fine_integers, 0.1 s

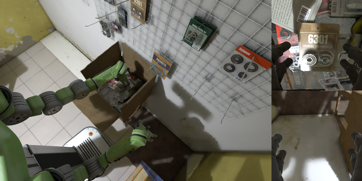R 522 -256 898, 34 3 -94, -10 99 0, 126, tips 18 -74 147, 18 74 147, -18 74 147, -18 -74 147. L 658 172 778, 1 1 -100, 10 -100 -1, 99, tips 18 58 147, 18 -58 146, -18 -58 147, -18 58 146. Camera 369 -281 1913, 27 26 -93, 75 -66 3
52213,-25583,89836,-1434,27865,246,12610,1842,-7384,14667,1842,7366,14673,-1842,7366,14673,-1842,-7366,14673,65804,17190,77834,-31243,-1540,-152,9930,1843,5757,14651,1842,-5772,14645,-1842,-5797,14680,-1842,5774,14645

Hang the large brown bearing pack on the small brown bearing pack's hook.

52216,-25589,89818,-1433,27866,248,12610,1842,-7381,14669,1842,7362,14674,-1842,7362,14674,-1842,-7362,14675,65761,17153,77418,-31243,-1533,-203,9977,1843,5746,14694,1842,-5843,14674,-1842,-5832,14675,-1842,5844,14674
